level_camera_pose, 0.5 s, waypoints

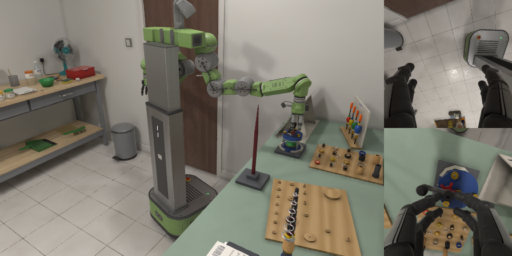R 557 659 1432, 0 100 0, 32 0 95, 21, tips 18 -19 146, 18 19 146, -18 18 146, -18 -19 146. L -367 696 2189, 0 100 0, 61 0 -79, 126, tips 18 74 147, 18 -74 147, -18 -74 147, -18 74 147. Base. Camera 820, -1 41 91, 100 3 0
R639665608500600500532500595021t500500500i500500500m500500500r500500500 L408674797500600500561500421126t500500500i500500500m500500500r500500500 B500500500

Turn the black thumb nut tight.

R639663611500600500453500588022
